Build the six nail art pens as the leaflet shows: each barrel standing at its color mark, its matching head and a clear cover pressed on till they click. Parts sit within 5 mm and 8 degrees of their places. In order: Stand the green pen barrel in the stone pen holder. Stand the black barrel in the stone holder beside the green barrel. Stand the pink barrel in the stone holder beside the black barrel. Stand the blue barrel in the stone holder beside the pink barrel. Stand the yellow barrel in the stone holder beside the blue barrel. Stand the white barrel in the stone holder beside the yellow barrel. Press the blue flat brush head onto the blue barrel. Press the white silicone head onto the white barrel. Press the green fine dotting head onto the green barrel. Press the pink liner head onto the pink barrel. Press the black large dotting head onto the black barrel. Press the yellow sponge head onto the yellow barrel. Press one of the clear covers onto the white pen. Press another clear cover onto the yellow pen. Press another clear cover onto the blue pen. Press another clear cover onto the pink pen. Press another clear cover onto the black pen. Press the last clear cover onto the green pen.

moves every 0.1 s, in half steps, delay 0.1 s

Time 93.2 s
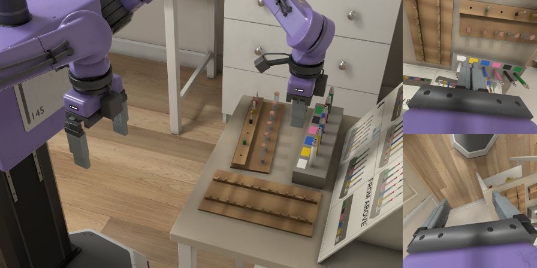C539 R456661432500600500553500585094e393607377 L553686479499600501533500594007e508608545

L529492469
hold
hold
L500500504500500500500
L500504500
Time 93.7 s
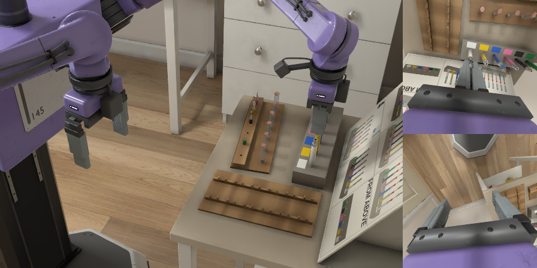C539 R456661432500600500553500585094e393607377 L560683471500600500535500594007e509611535

L500512500
L500522500
L500526502
L500524502
L500514500
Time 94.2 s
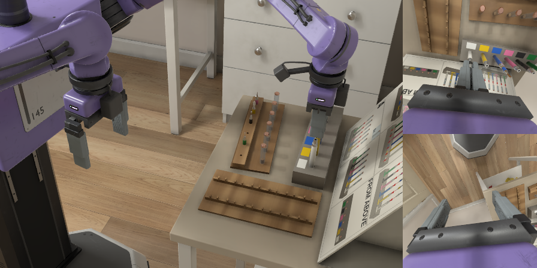C539 R456661432500600500553500585094e393608377 L560687471500600500535500594007e510612535

L500508500
hold
hold
L502512500e506512504
L500518500e506512502
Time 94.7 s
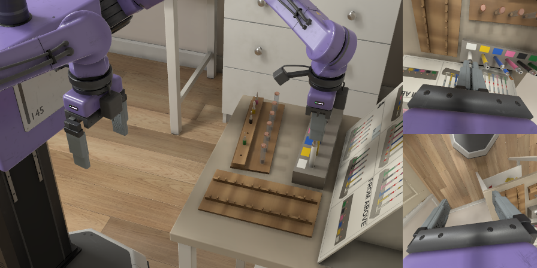C539 R456661432500600500553500585094e393608377 L560688471500600500535500594007e510612535

L500522500
L500522502
hold
L502512502
L502496502
L502482502
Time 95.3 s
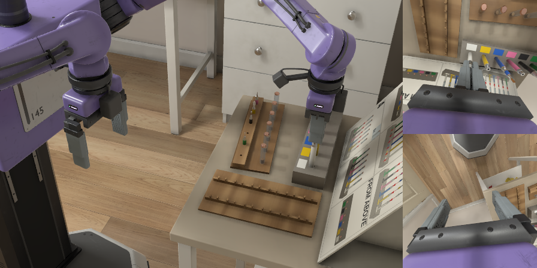C539 R456661432500600500553500585094e393608377 L560689471500600500535500594007e510614535

L502480500
hold
hold
hold
hold
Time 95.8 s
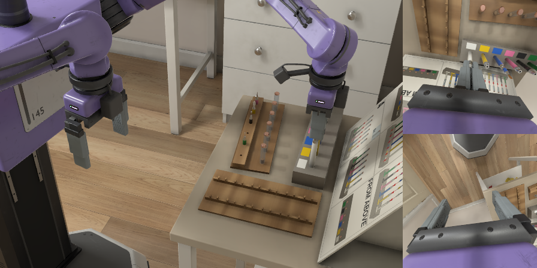C539 R456661432500600500553500585094e393608377 L560687471500600500535500594007e510613535

L500508500
L500516500
L500516500
L500512500500500500515
hold
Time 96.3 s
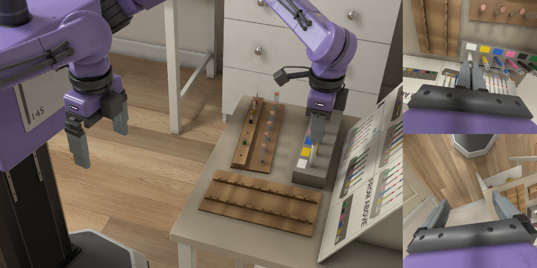C539 R456661432500600500553500585094e393608377 L560689471500600500535500594007e510613535

hold
hold
L500496500
L500478500
L494458504
L463452515500498500500e483468535
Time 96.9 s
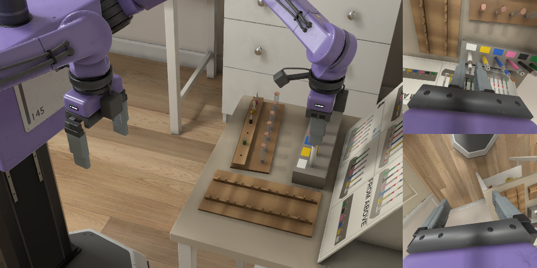C539 R456661432500600500553500585094e393608377 L560689471500600500535500594022e510613535

L427462532500496500500e476456563
L400480547500494500500e469454581
L396496557500494500500e465460585
L402520561500494502500e469476583
L412540565500494502500e475490579
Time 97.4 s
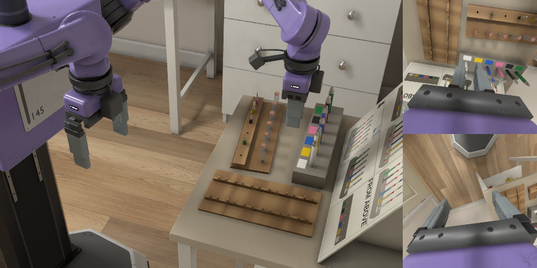C539 R456661432500600500553500585094e393608377 L546682478501600500532500595022e505605547

L424564565502494502500e486504570
L434578566502494502500
L442588560502494502500
L446586554500494502500
L461560537
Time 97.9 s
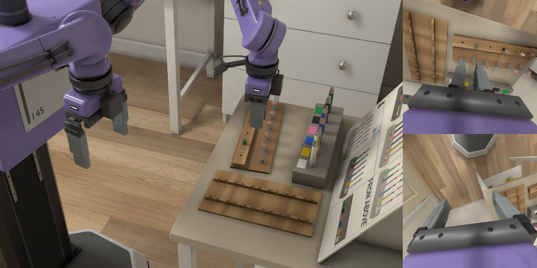C539 R456661432500600500553500585094e393608377 L529697492500600500527500596022e501606563

hold
L494508504
hold
hold
L500530500e512514494
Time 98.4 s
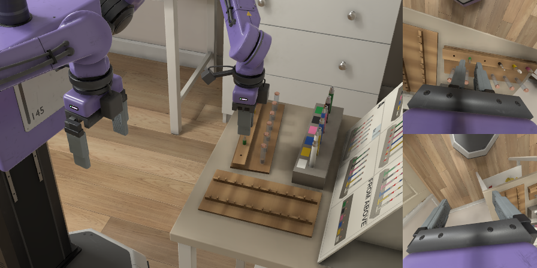C539 R456661432500600500553500585094e393608377 L525702496500600500526500596022e501606565

L500556500e523522485
L500562500500498500500e525524483
L502544500
L500522500
hold
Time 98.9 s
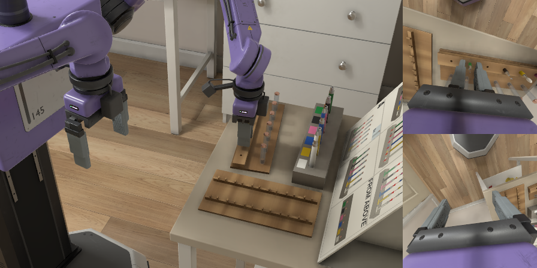C539 R456661432500600500553500585094e393607377 L526711496500600500526500597022e505610562

hold
L500500500500500500478
hold
hold
hold
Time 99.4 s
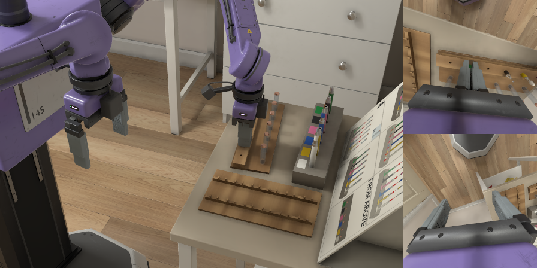C539 R456661432500600500553500585094e393607377 L525712496500600500525500597007e505610562

L500496500
L500480500
L504460502
L526436511500502500500
L553422524500504500500e479496537
L579422537500506500500e485506540
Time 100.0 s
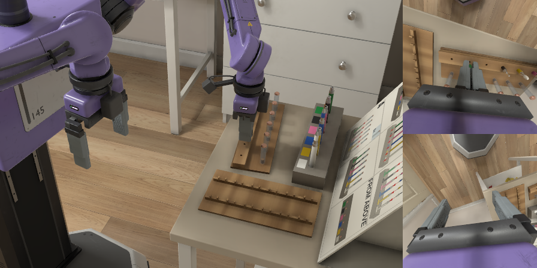C539 R456661432500600500553500585094e393607377 L526707496500600500526500597007e503608564

L593432543e491512532
L600440547502506500500e497512520
L604446548502506500500e504512508
L606450550502506500500e508512500
L608456550e512512490
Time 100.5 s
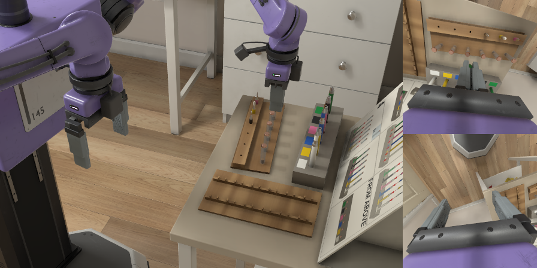C539 R456661432500600500553500585094e393608377 L548691506500600500530500595007e501611571

L610460552500504498500e519514483
L612466552500506498500e523516475
L612478552500506498500e529520467
L606492548500506498500e531524461
L575500533e525520469
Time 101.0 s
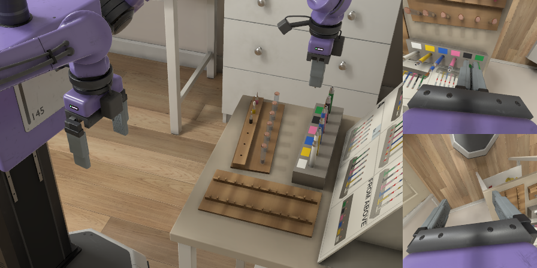C539 R456661432500600500553500585094e393608377 L569683516499600500534501594007e505613567

L539502517e513512484
Le504504496
hold
hold
hold
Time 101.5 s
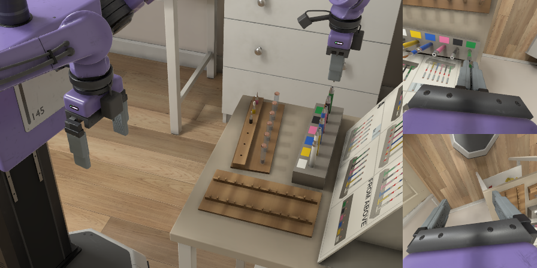C539 R456661432500600500553500585094e393608377 L579683520500600500535500594007e508616563

hold
L500500498
L500500498
hold
hold
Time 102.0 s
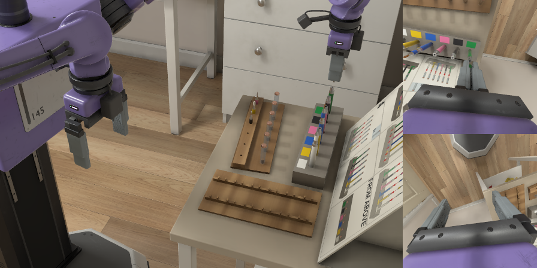C539 R456661432500600500553500585094e393608377 L579683520500600500535500594007e508616563

L500512500
L498520500
L498528500
L498524500
L500516500
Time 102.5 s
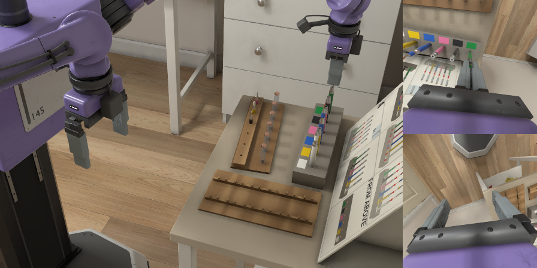C539 R456661432500600500553500585094e393608377 L579687520500600500535500594007e508617563

hold
hold
hold
L500512500
L500518500
L500522502
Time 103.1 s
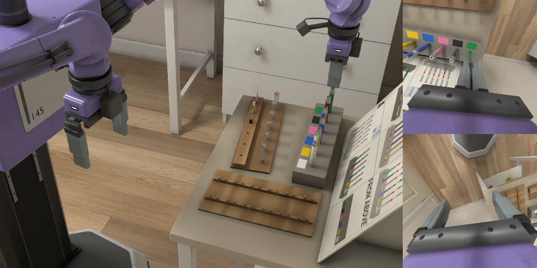C539 R456661432500600500553500585094e393608377 L579688520501600500535500594007e509617563

L500522502
L500522502
L502514502
L500496502
L500484502
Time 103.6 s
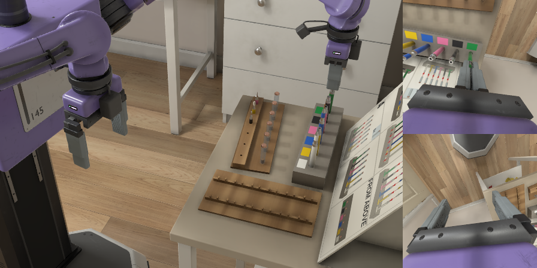C539 R456661432500600500553500585094e393608377 L579689520501600500535500594007e509618563

L500480500
L500484500
hold
hold
hold
